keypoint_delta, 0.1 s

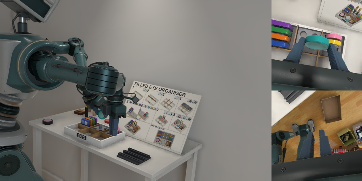R -60 445 1153, 0 100 0, 52 0 -86, 13. L -143 479 1484, 35 82 45, 79 1 -62, 51. Base. Camera 604, 2 23 97, 100 -7 0

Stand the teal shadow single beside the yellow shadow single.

R500500500499500500499500500 L523537459517470530524471524
